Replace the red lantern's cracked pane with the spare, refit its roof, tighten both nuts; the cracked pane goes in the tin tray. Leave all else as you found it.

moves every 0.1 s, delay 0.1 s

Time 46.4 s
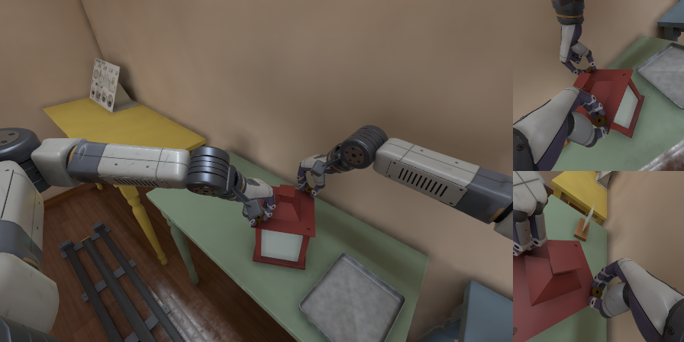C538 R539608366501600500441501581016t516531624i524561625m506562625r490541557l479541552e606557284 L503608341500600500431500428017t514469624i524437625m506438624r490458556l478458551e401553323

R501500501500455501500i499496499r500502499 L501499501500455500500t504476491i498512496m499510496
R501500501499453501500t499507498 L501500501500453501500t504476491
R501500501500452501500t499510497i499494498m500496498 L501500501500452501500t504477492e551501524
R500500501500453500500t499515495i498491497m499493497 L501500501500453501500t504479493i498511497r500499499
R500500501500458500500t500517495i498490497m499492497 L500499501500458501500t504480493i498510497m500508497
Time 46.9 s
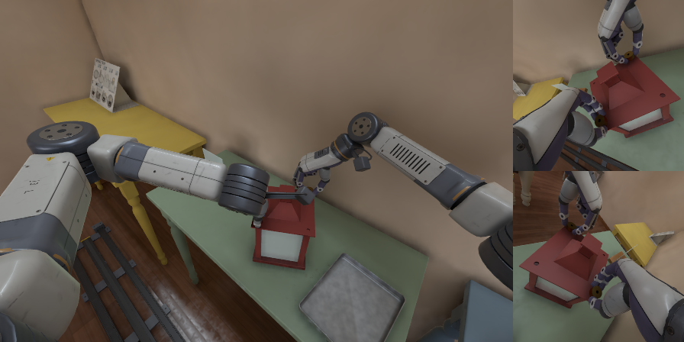C538 R539608366500600500401500515017t516530624i524562625m507563625r490542556l478541551e595564290 L503608341501600500502500400016t514469624i524438625m505438624r490457556l478458551e419555333

R500500500499474500500t500519494i498489496m499491497 L500499501500473501500t504482494i498509497m501507497
R500500500499489500500t500520493i498488496m500490496e482496505 Lt503484495i499507498m501506498e515477504
Ri498489496 Lt503487496i499506498m500504498
Rt500519494m500492497 Lt503488497m500504499
R500500501500500500500t500518494i498490497 L500500501t503489497i499505498
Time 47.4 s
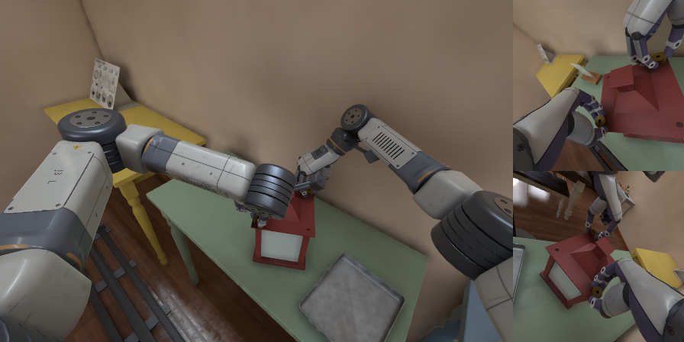C538 R539608366500600500401500484016t516531624i524561625m507563625r490542556l478541551e580562296 L503608341501600501533501405017t514469624i524437625m506438625r490457556l478458551e431551337

Rt500516495i498491497m499493497 L500500501499500501500
R500500501500502500500t500508498i499496499m500496499 L500500501499502501500t501495498i500502499m500502499
R500500501500506500500t500500499i500500499m501500500 L500500501500506501500t499500500i500499500m500499500
R500500501500519500500t500498500i500502500m500502500e529503490 L500500501500518500500t500502500i500498500m500497500
R500500501500534500500t500496500i500504500m500504500 L500500500500533500500t500504500i500495500m500495500
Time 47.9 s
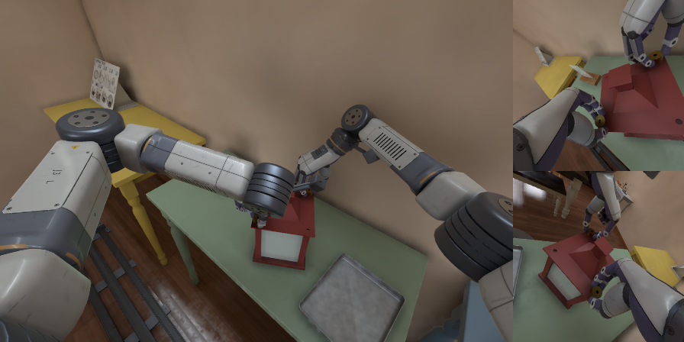C538 R539608366500600500401500490018t516529624i524562625m507564625r490542556l478541551e582563295 L503608341500600500527500404019t514471624i524436625m506437625r490457556l478458551e431550337

R501500500500545500500i500504500m500504500 L500500500500544500500m500495500
R500500499500547501500t500498500e545496477 L499500499500547500500e451498480
R499500499501547501500 L499500500500548500500t500502500r500501502l500500502
R499499499501546501500i500502500r500499502l500499502 L499500500500547500500r500502506l500501503
R499500499500543501500t500499500m499501500r500499504 L499500500500544499500t501501500r500502504e464500478
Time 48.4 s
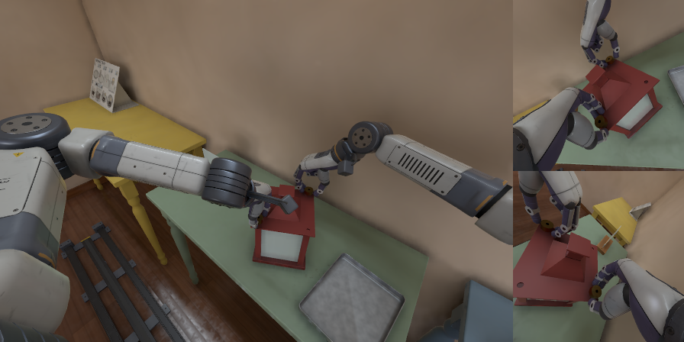C538 R539608367501600500420501560026t515527624i524567625m507568625r490542556l478541551e602561286 L503608341499600500455500411028t514475624i524432625m506432625r490457557l478458552e411549329

R500500500500542501500r500499503l500498505e507489496 L499500500500542499500r500502507l501502505e475494482
R500500500500542500500i500501500r500499506l500499503e500499500 L499500500500541500500
R500500500500542500500t500499501 L500500500499541500500m500499500r500501505l500500503
R500500501500541500500r500499505l501500502 L500500501499540500500l500500502
R500499501500541500500r500500502 L500499502500540499500
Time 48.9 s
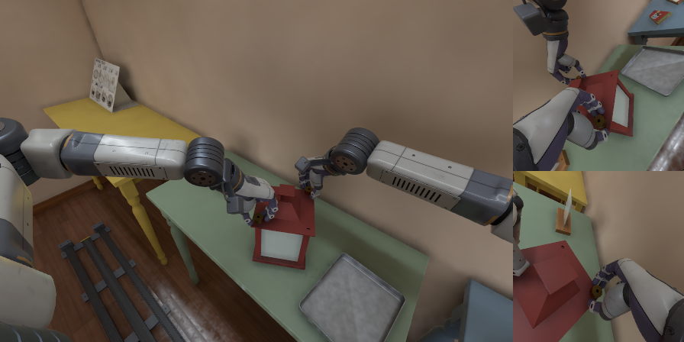C538 R539608366500600500479500598028t515525624i524569625m506569625r490540563l478540556e605557284 L503608340499600500407499462029t515475624i524432625m506431625r490460565l478460558e399548321

R499500501500541500500r500500502 L500500501500541499500
R499500500500543500500l500500502 L500501500500543499500l501500501e512520510
R500500500500548500500e481496510 L500501499500549500500e520528515
R500500501500555500500l500500502 L500501500500555500500
R500501501499559499500 L500500500500558500500
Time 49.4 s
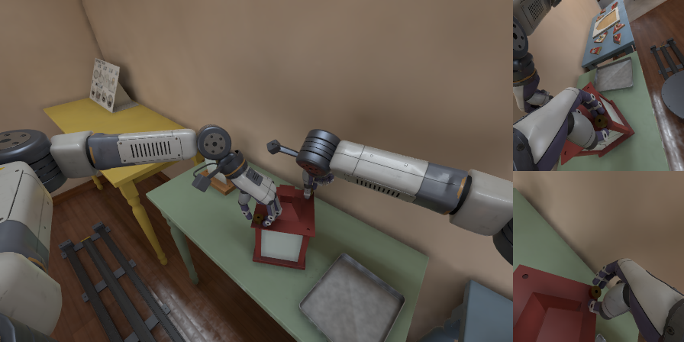C538 R540608366499600501552500586029t515525625i524569625m506569625r490540566l478539559e594555291 L503608341500600500407500536029t515475624i524432625m506431625r490460566l479460559e403554324

R498501500499554499500 L501500500500554500500
R499501498500534499500 L500500499500535500500l500501500
R500500498500514500500
hold
hold
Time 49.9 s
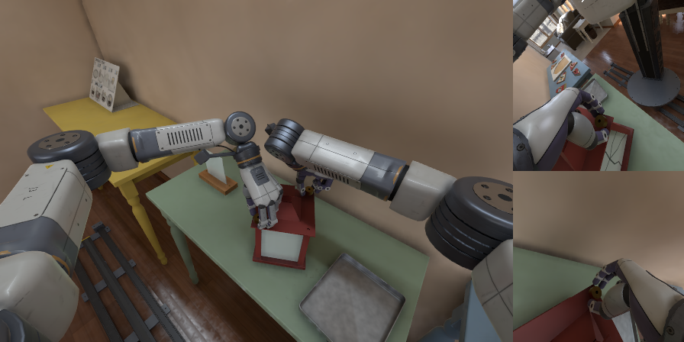C538 R539607366500600500591500541029t515525625i524569625m506569625r490540566l479539559e575557297 L503608340500600500444500583029t515475624i524432625m506431625r490460566l479461559e417559332

Rt500502500m500499500 L500500501500500500500m500501500
R500501502t500506500i500496500m500495500 Lt500496500i500503500m500505500
R500501502500499500500 L501500501500499500500
Ri500496500m500495500e500496500 Lm500505500
R500500500500497500500t500503499i499500500m500499500 L500500500500497500500t500497500i500503500m500503500
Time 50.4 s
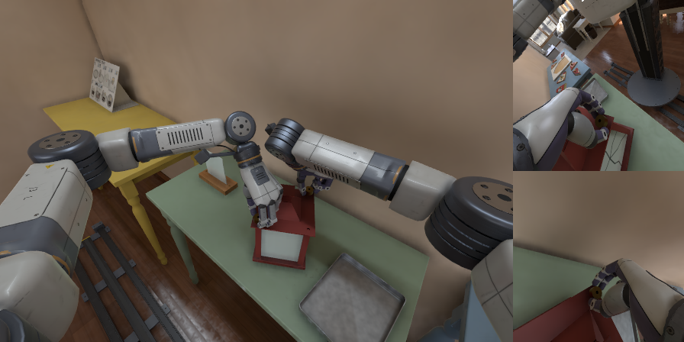C538 R539608366500600500591500541021t515529625i524565625m506564625r490540566l479539559e575557297 L503607341500600500443500582023t515472624i524434625m506435625r490460566l479461559e418559332

R501500500500489500500t501510497i499497499m500497498r500500499l500500499 L500501500500489500500t500501500i500499500m500501500
R501500501500479500500t502517494i499494498m500494497r500500497l501500497 L500501500500479500500t501483495i499507498m500508497r500499499l500499499
R501499501500465500500t501515495 L500500500500464500500t504466486i498515495m499516492r500500497l500500498e472495486
R501499501500453500500t502521493i499492498m500492497r500500497 L500500500500452500500t504465484i498516494m499517491l501500497
R501499501500448500500t502527489i499489496m500490495r500500497l500500498 L500499500500448500500t504469486i498514495m499515492r500500497l501499497
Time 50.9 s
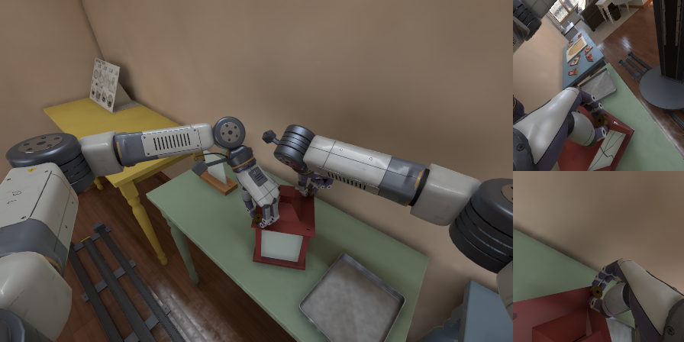C538 R539609366500600500571500571017t515531624i523563624m506562624r490540563l479539557e583557295 L503609341500600500417500556015t515468623i524437624m506438624r490460564l479461558e412559329

R501499501500449500500t503533485i498486495m500487494l500500498e541499481 L501499499500451500500t505469486m499515493r500500497l501499497e473488483
R501499501500451500500r500500497l500500498 L501499500500453499500t505468485i497515495m499516493r500500497
R501499501501454501500t503531486i498487496r500500497l501501498 L501499500500455499500t505470486i497514495m500515493r500500497l500500498
R501499501501456501500t502529488i498488496m499488495l500501498e524502485 L501499500500456499500t504476490i498511496m501511495r500500497l500500498
R500499501500455501500t502526490i498489497m499490496r500501497l500501498 L502499500500456500500t504480492i498509497m501508496l500500498
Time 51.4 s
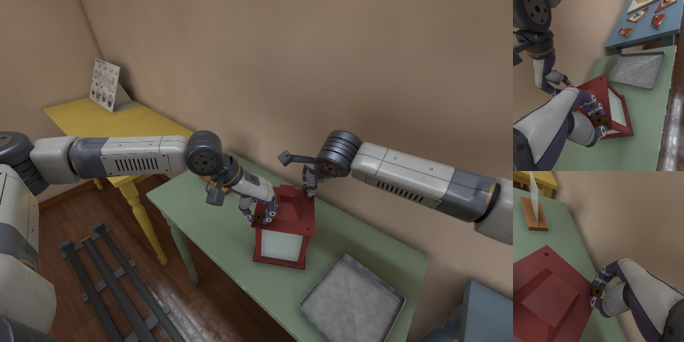C538 R539608366500600500496501600015t516532624i524563624m507562624r490540559l479540554e601556287 L503608341500600500402500479014t515467623i524437624m505439624r490460560l479460554e399554321

R500499502500455500500t501522492i498491497m499492497l500501498 L501499500500455500500t503483494i498507498m500507497r500499497l500499498
R500499502500455501500t500519494i498493498m500493498e504508496 L501499500500455500500t503485495i498506498m500506497
R500499501500456501500t500516495i498494498m500495498r499501499l500501499 L501499501501456500500t503486495l500499499e525504518
R500499501500456501500t499513496i499495499m500496499 L502499501501456501500t503487496r499499499l500499499
R500500501500454501500t499511497i499496499m500497499r499501499 L501499501500454501500t503483494i499508497m500508497
